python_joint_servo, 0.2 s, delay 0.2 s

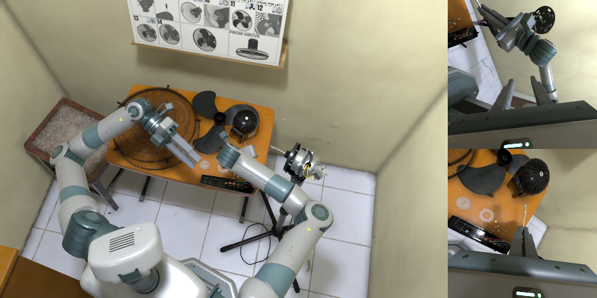R joints 69 12 -81 102 -138 98 38, 644 28 798, 47 -4 -88, 62 -70 36, 4. L joints 37 51 -25 119 -56 73 -125, 458 139 997, -17 -93 -34, 19 -37 91, 46. Torso joints 626. Base. Camera 37 -262 2259, 36 24 -90, 50 -87 -3
right.servo_j([1.204, 0.207, -1.418, 1.774, -2.411, 1.707, 0.659])
right.gripper.move(0.004)
left.servo_j([0.641, 0.886, -0.435, 2.074, -0.977, 1.277, -2.175])
left.gripper.move(0.046)
torso.move(0.626)
base.move(0.000, 0.000, 0.000)

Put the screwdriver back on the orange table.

right.servo_j([1.255, 0.100, -1.399, 1.523, -2.266, 1.770, 1.157])
right.gripper.move(0.000)
left.servo_j([0.640, 0.886, -0.436, 2.075, -0.978, 1.276, -2.175])
